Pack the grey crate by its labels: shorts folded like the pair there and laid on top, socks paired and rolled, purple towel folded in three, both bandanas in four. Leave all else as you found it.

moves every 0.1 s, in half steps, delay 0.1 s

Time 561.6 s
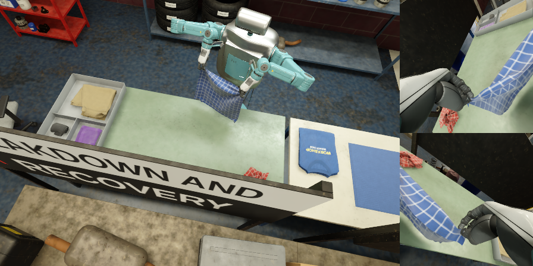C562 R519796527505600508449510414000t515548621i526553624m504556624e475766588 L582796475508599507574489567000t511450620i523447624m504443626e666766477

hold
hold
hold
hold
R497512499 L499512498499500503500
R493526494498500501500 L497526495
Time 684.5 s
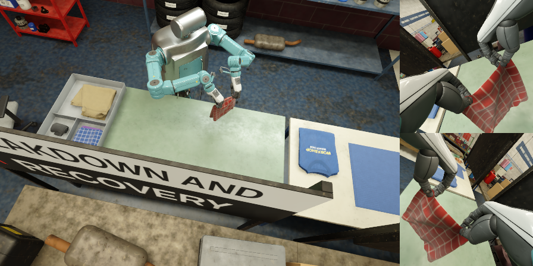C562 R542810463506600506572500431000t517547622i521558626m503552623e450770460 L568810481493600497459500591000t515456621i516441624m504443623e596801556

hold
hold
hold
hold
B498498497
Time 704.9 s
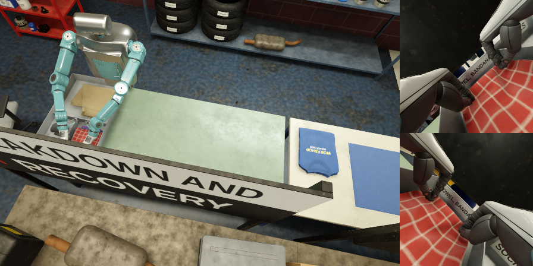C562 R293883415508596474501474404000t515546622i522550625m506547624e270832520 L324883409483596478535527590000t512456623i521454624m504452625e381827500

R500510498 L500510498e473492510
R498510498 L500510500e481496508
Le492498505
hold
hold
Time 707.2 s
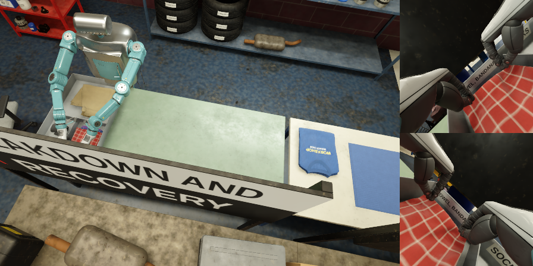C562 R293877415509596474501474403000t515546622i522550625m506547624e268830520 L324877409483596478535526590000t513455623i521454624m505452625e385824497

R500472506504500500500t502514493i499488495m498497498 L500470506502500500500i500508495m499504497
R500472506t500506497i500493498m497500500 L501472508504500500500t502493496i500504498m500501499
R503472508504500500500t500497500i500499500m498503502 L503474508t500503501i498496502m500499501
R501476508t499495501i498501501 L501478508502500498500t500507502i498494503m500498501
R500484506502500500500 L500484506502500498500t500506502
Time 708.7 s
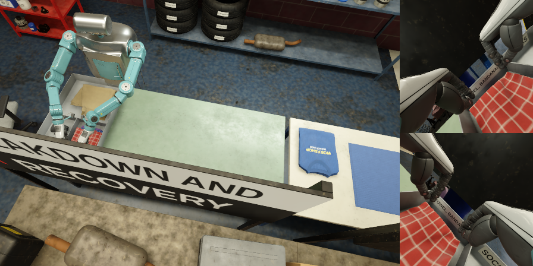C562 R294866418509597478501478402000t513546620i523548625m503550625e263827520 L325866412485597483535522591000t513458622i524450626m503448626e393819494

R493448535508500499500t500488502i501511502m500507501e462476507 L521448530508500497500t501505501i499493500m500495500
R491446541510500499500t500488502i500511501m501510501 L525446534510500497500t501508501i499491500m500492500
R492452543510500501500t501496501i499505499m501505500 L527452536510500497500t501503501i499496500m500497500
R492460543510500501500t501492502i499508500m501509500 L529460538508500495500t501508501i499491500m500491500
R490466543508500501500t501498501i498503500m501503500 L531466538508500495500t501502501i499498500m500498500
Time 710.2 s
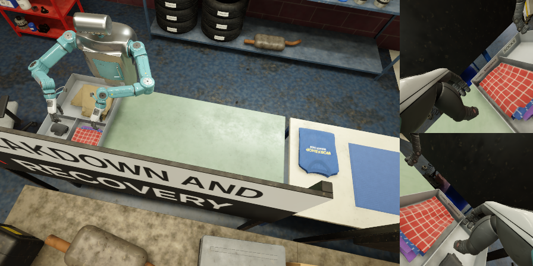C562 R285840453505600493498493400043t515518624i521576626m504577626e238818533 L351840441493600495532507594040t515481624i521425626m504425626e429807495

R482482552504502502500t500494500i500506500m500506500e470486527 L551484540504496498500t500507500i500493500m500493500e550484518
R482484552504504502500t500498500i500501500m500502500e472488526 L551484540504498496500t500501500i500499500m500499500
R482486552t500494500i500505500m500506500e472488528 L555486540504498496500t500506500i500494500m500494500
R482488554504502502500t500498500i500502500m500502500 L557488539504498496500t500502500i500499500m500499500
R480490554504502502500t500495500i500506500m500505500 L560490541t500507500i500493500m500493500
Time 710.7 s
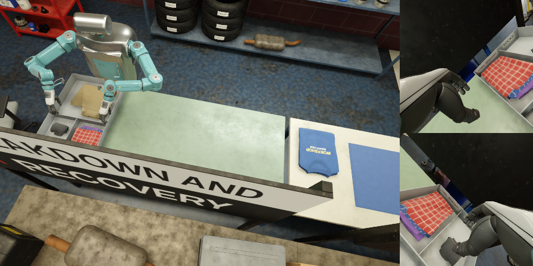C562 R280836466502600495495495400053t515513624i521581626m504581626e230816540 L365836451496600497530504595050t515486624i521420626m504420626e442804500

R478490554504502502500t500498500i500502500m500501500 L560490541502498498500t501502500i500499500m500498500
R479494556506502503500t500495500i500505500m500505500 L562494541504496496500t501506500i500494500m500494500
R480494554t500498500i500502500m500502500 L561496539504496496500t500502500i500498500m500498500
R484498544504502502500t500496500i500504500m500504500 L553498532504498498500t500505500i500495500m500495500
R487500533 L538500525504498498500
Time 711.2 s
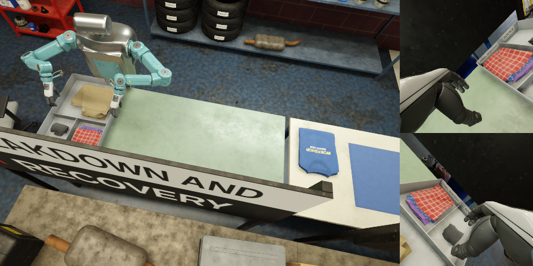C562 R275834481500600499494499400064t515507624i521587626m504587626e223814549 L381834462499600499527502596063t515492625i521414626m504414626e456803510

R491500517 L521500512
L506500503
R500500500
hold
hold
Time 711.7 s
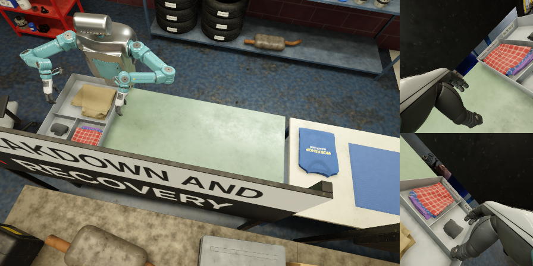C562 R273834485500600500493500400069t515505625i521589626m504589626e221813552 L386834466500600500527500596069t515495625i521411626m504411626e460803514

hold
hold
hold
hold
hold
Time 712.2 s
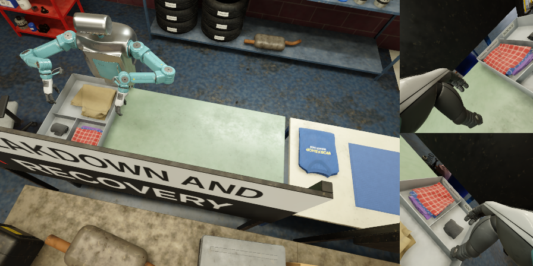C562 R273834485500600500493500400069t515505625i521589626m504589626e221813552 L386834466500600500527500596069t515495625i521411626m504411626e460803514

hold
hold
hold
hold
hold
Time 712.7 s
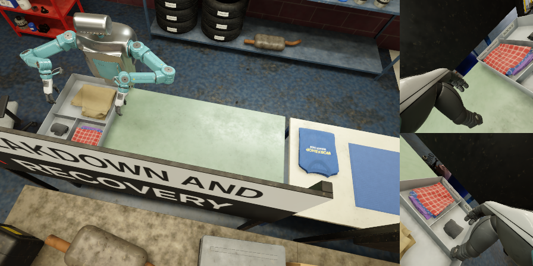C562 R273834485500600500493500400069t515505625i521589626m504589626e221813552 L386834466500600500527500596069t515495625i521411626m504411626e460803514

done
